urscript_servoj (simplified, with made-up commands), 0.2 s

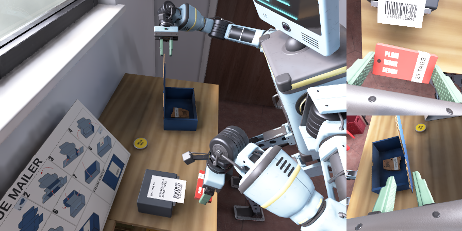R joints 115 35 -57 66 -62 91 -62, 617 -168 229, -11 76 -64, 99 13 -1, 30. L joints 108 86 -67 125 90 -91 30, 414 410 114, 11 -2 -99, -15 -99 0, 94. Torso joints 311. Base. Camera 503 746 719, 5 -72 -70, -99 -11 4
right: servoj([1.9993, 0.6152, -0.9990, 1.1552, -1.0750, 1.5963, -1.0784])
right: rq_move(186)
left: servoj([1.8793, 1.4937, -1.1657, 2.1735, 1.5700, -1.5928, 0.5221])
left: rq_move(36)
set_torso([0.311])
set_base([0.000, 0.000, 0.0000])

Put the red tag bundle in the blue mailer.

left: servoj([1.8830, 1.4914, -1.1605, 2.1760, 1.5754, -1.6007, 0.5288])
left: rq_move(44)
set_base([0.000, 0.000, 0.0001])
